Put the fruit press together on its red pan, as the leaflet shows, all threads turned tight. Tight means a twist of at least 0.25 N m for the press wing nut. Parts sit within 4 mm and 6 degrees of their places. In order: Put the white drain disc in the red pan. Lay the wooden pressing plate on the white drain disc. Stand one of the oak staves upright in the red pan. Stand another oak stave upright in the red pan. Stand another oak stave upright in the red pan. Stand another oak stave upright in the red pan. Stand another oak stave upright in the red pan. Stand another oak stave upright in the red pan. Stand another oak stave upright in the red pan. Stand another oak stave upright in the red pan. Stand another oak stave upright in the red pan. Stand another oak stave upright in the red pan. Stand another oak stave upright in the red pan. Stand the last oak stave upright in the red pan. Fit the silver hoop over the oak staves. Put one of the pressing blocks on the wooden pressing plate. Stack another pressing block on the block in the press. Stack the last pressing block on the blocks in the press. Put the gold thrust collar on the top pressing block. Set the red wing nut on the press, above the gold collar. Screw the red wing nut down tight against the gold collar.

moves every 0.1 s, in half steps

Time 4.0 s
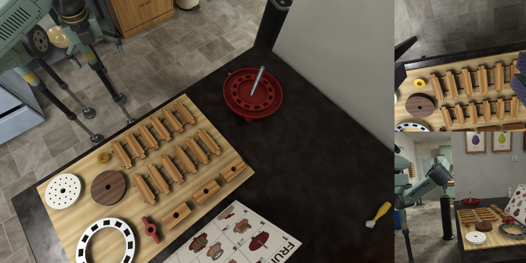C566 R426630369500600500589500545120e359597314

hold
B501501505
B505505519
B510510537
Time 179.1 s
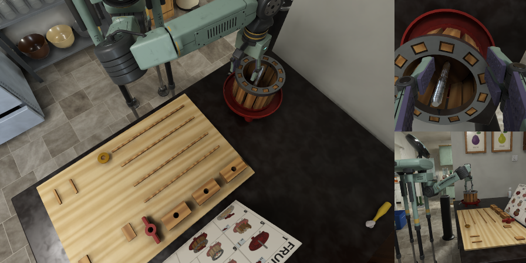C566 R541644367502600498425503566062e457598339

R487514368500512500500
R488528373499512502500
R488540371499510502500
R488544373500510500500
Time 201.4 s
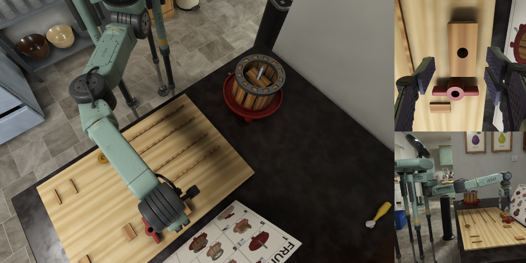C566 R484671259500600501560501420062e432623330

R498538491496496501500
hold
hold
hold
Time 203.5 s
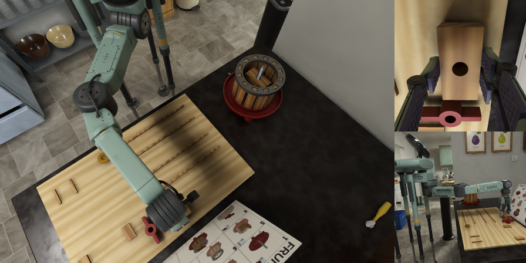C566 R484686258500600500561500421046e430631330

R500500500500500500490
R500500500500500500490
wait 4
R501472502
R508444510
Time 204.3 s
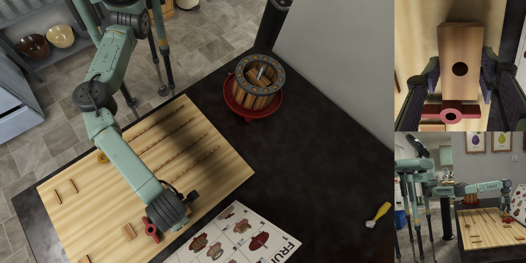C566 R485683258500600500561500420045e430630330

R527428540
R545432572
R558438596
R562442603
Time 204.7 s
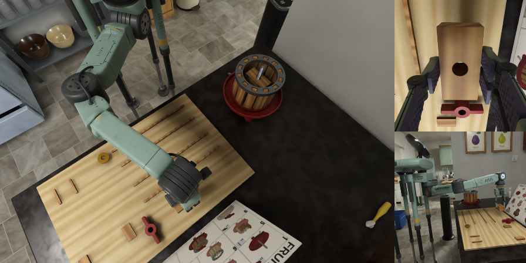C566 R494669273500600499561500421045e426623331

R567444608
R567444608
R569444609
R567444606
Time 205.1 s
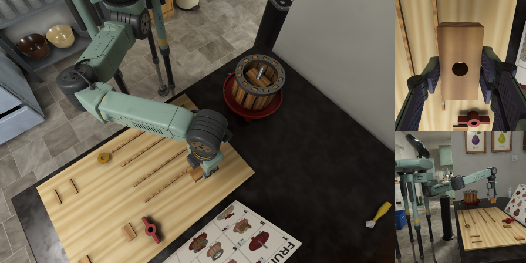C566 R507658295500600499561500421045e427616332

R567444606
R567444606
R567444608
R565446606
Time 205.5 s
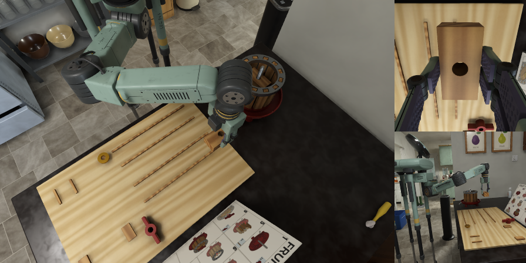C566 R521647316500600500561500420045e434609333

R569444609
R569446609
R565452606
R563460601
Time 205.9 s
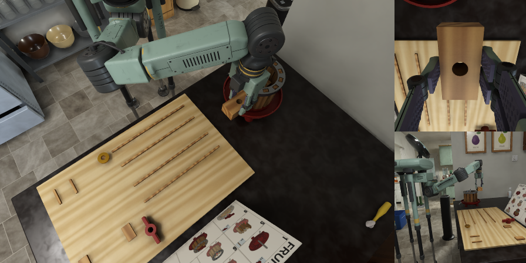C566 R535637338499600500561500420045e446601336

R561470599
R562478597
R557488589
R554496586
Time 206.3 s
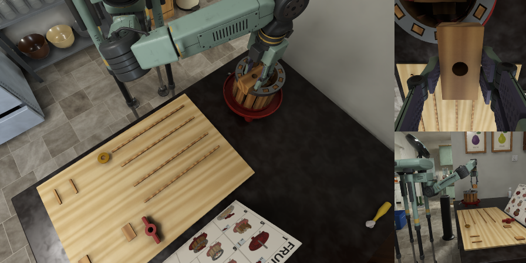C566 R547633357499600500561500420045e460596340

R551504583
R551508581
R549508575
R541508564
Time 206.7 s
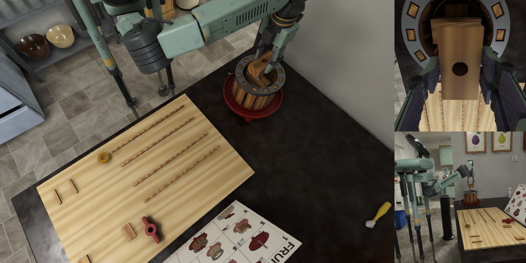C566 R557634373499600500561501420045e473595345

R523504539
hold
hold
hold
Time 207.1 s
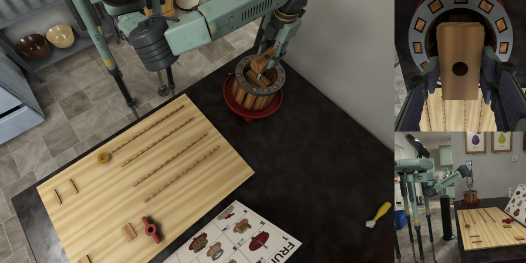C566 R559635377500600500561500420045e476595347

R500504500500498500500
R498506499
R499508498
R499510498
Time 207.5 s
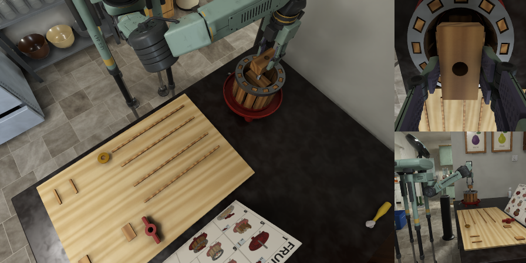C566 R559636376500600500561500421045e476595347

R498514499
R500518500
R500522500
R500526500
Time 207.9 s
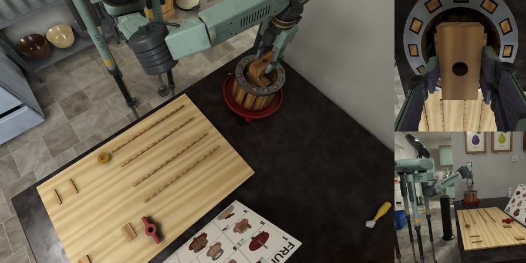C566 R559640377500600500561500421045e476597346

R500530500
R500532500
R500538500
R500544500
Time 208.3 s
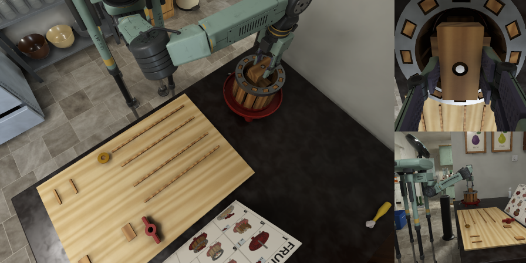C566 R559648377500600500561500421045e476600344

R500540500
R500526500
R500514500
hold
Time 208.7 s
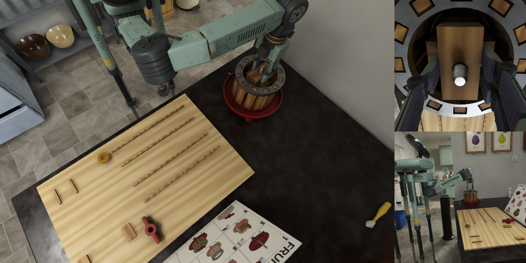C566 R559652377500600500561500421045e476602343

hold
R500502500500500500510
hold
hold
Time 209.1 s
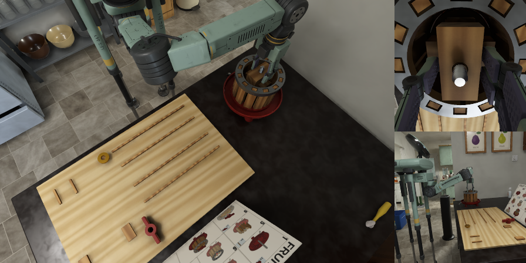C566 R559653376500600500561501421055e476602343

hold
hold
hold
R500472500500500500504
R493446496
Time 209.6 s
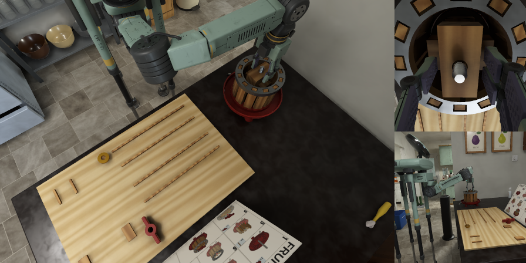C566 R559651376500600500561501421056e476602343

R465442483
R430466467e433492479
R401494452e400508464
R388516446
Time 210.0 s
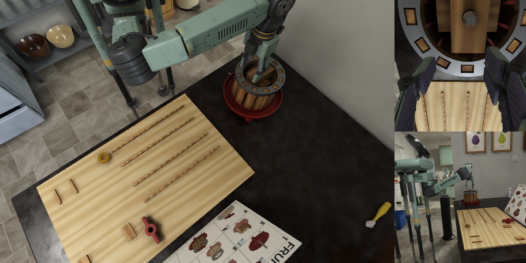C566 R547643371500600500561500421060e463599340

R379526442
R377528441
R378528444
R378528444499500502500
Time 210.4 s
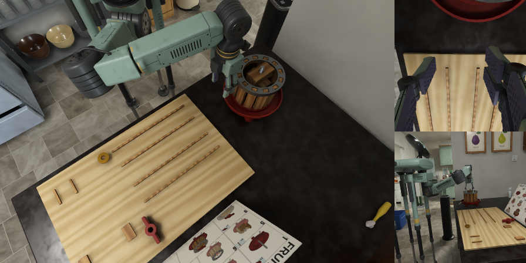C566 R519649358501600500561500421060e437605335

R378528444
R379528442
R381528442e368514538
R381526442e371512549
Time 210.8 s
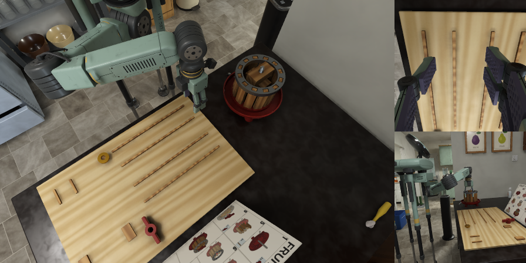C566 R498654348501600500561500421060e409612338

R380526444e377512559
R380526444e385506569
R379528442e395514572
R380526444e406510577
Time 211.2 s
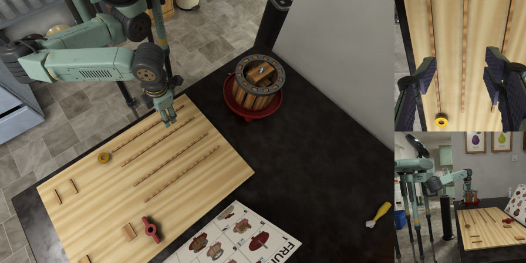C566 R470660335500600500561500421060e385614352

R379528442e415506581
R381526442499502502500e429510575
R378524444
R378526444
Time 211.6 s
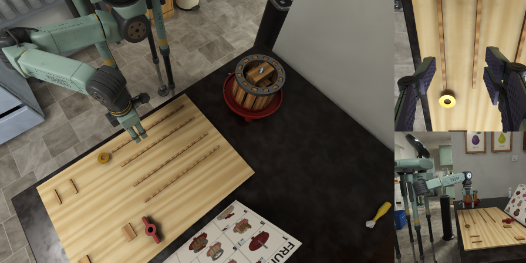C566 R445666323500600500561500421060e370618367

R380526444
R383528443
R387530444
R393536450
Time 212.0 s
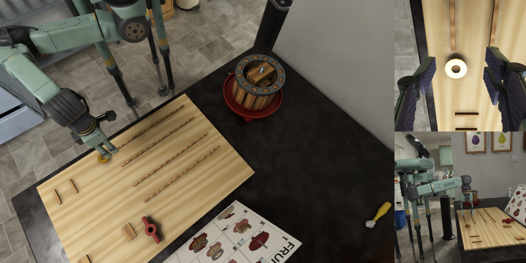C566 R421672312501600501561500421060e362625377

R429546465
R465554483
R491538494
hold
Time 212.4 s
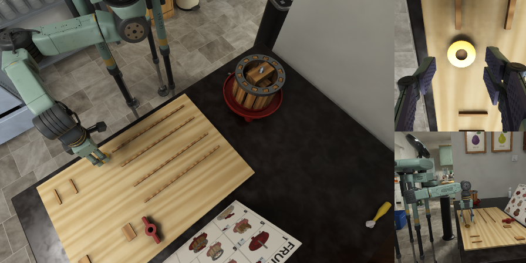C566 R414680309500600500561500421060e360630380

hold
hold
hold
R501514498
R501526496
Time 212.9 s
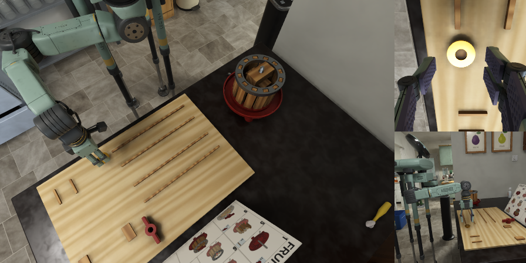C566 R414680309500600500561500420060e360630380

R501536496501500498500
R502536499
R500530500
R500520500
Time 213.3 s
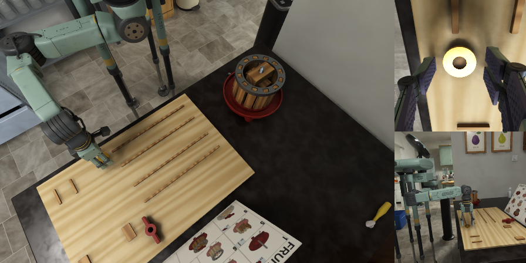C566 R414687308500600500561500420060e360634380

R500510500
hold
R500500500
hold
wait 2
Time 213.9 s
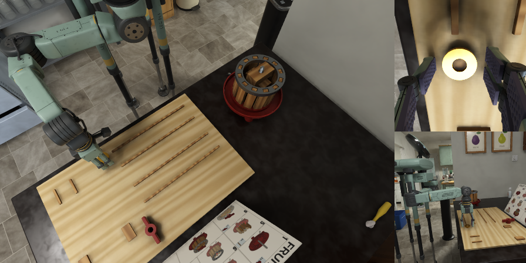C566 R414689308501600500561500420060e360635380

R500500500500500500460
R500500500500500500460
R500500500500500500460
R500500500500500500460
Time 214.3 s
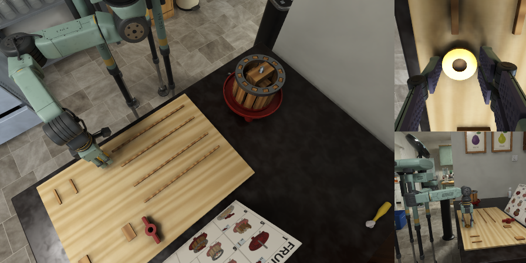C566 R414689308501600500561500420045e360635380

R500500500500500500460
R500500500500500500490
R500500500500500500490
R500500500500500500490
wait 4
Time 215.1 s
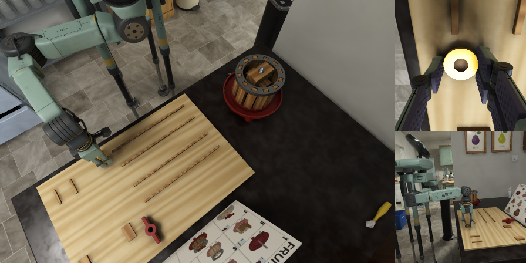C566 R414689308501600500561500420039e360635380

R502474501
R509448504
R541434519
R575440536
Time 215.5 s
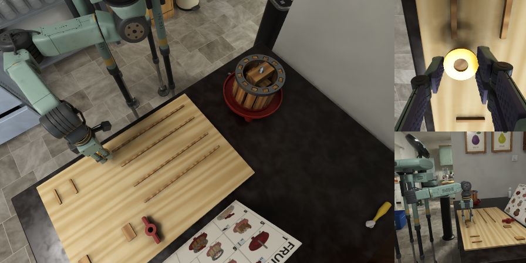C566 R419679310501600500561499420039e360630379

R600448547
R608456553
R612458556
R612458554
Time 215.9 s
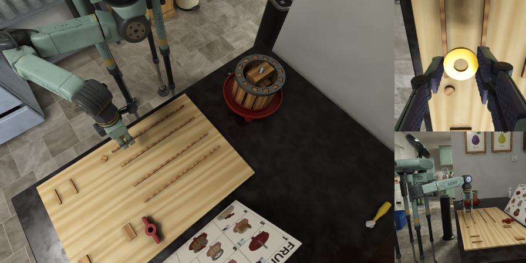C566 R441670321500600500561500420039e366623372

R614458554
R612460554
R613458556
R612458554
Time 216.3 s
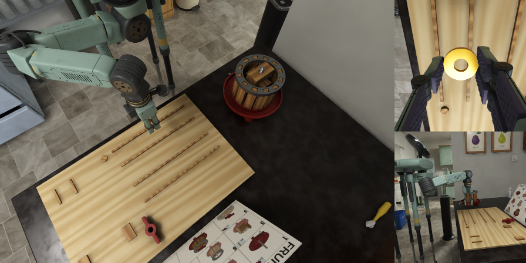C566 R464662332500600500561500420039e377614360

R614458554
R612460554
R610460553
R612458554
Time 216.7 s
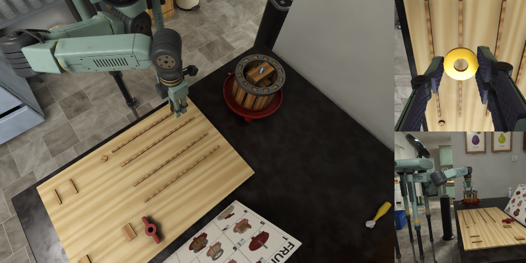C566 R484654341500600500561500420039e394604349

R614458552e612474451
R613460552e615488454
R610462553e618482467
R606466552e621492472
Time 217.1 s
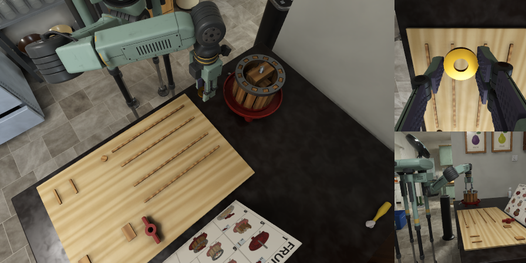C566 R509645353500600500561500420039e418599340

R603472549e617496479
R601478549e614490490
R596484546e604484504
R594486545e610508500
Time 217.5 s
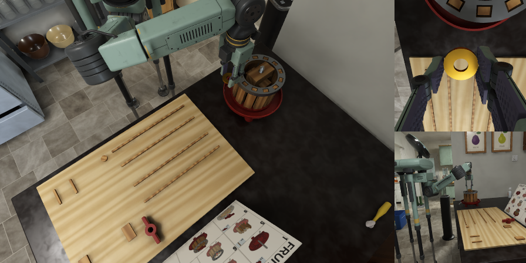C566 R530641364500600500561500420039e442597338

R590492542e603514502
R585496539
R583500538
R583500540
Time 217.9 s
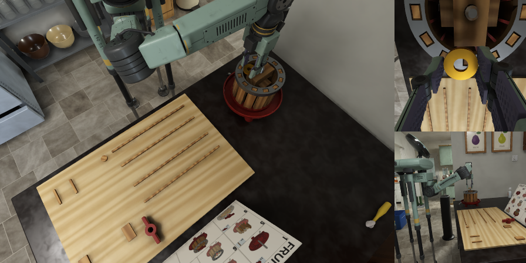C566 R545640371500600500561500420039e462598340

R577500537
R565500529
R539500516
R515500506
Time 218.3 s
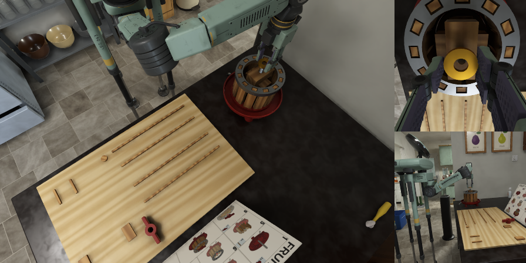C566 R559640377500600500561500420039e476597345

hold
hold
hold
R499504498
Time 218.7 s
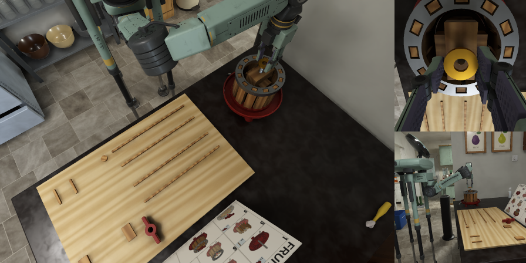C566 R559640377501600500561500420039e476597345

R499508498
R499510498
R499510498
R498516499
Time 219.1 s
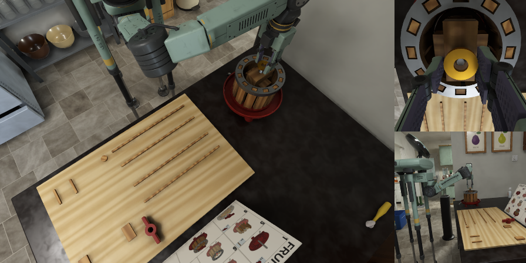C566 R558642376500600500561500420039e475598345

R498524499
R500532500
R500532500
R500520500
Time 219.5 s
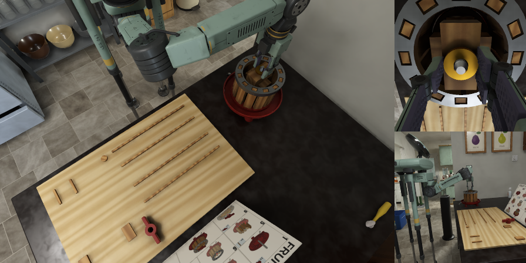C566 R558648377500600500561500420039e475600343

R500506500
hold
hold
R500500500500500500512
hold
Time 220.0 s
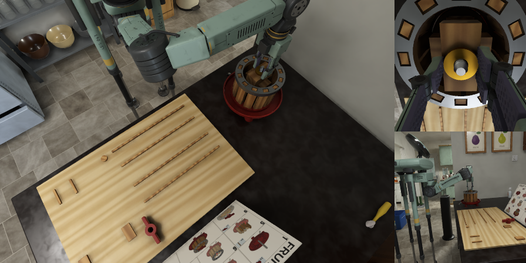C566 R558648376500600500561500420041e475601343

hold
hold
hold
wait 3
R499476498
